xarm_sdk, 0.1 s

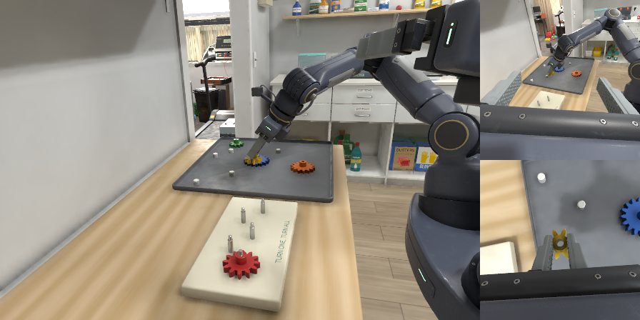R 561 -203 112, 56 -8 -82, -15 -99 0, 20. L 289 242 391, 38 -92 -13, -92 -35 -20, 110. Camera 389 637 424, 23 -90 -36, -97 -23 -4
right.set_servo_cartesian([561.4, -203.1, 111.9, 180.0, -34.5, -8.4])
right.set_gripper_position(151)
left.set_servo_cartesian([289.5, 242.0, 391.2, -124.0, -76.1, -124.4])
left.set_gripper_position(850)

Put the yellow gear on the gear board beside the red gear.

right.set_servo_cartesian([559.3, -144.5, 115.1, 180.0, -34.5, 0.1])
right.set_gripper_position(0)
left.set_servo_cartesian([289.5, 241.8, 391.6, -124.1, -76.1, -124.4])
